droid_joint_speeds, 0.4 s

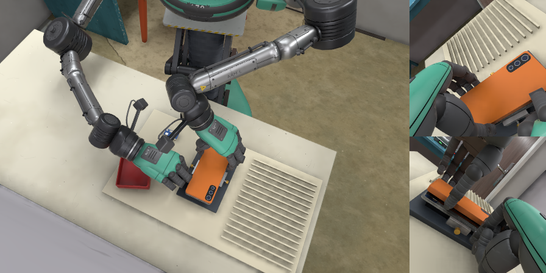R joints 78 27 -64 76 111 -43 -51, 623 58 27, 14 49 -86, 23 83 51, 0, tips 21 44 81, 17 48 125, 6 44 74, -10 40 67, -23 39 60. L joints 125 21 -113 87 87 -102 134, 569 124 52, 0 -5 -100, -26 -96 5, 61, tips 16 -9 125, 21 -85 125, 4 -85 125, -13 -86 122, -27 -80 110. Torso joints 165. Base. Camera 836 132 720, -43 -6 -90, -18 98 2

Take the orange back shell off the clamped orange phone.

[0.00, 0.00, 0.00, 0.00, 0.00, 0.00, 0.00, 1.00, 0.000, 0.000, 0.000, 0.000, 0.000, 0.000, 0.000, 0.000, 0.000, 0.000, 0.000, 0.000, 0.000, 0.000, 0.000, 0.03, -0.07, -0.02, -0.03, -0.02, -0.10, 0.00, 0.51, -0.002, -0.001, 0.001, 0.000, 0.000, 0.000, 0.000, 0.000, 0.000, 0.000, 0.004, -0.002, 0.000, 0.000, 0.000, 0.000, 0.000, 0.000, 0.000]
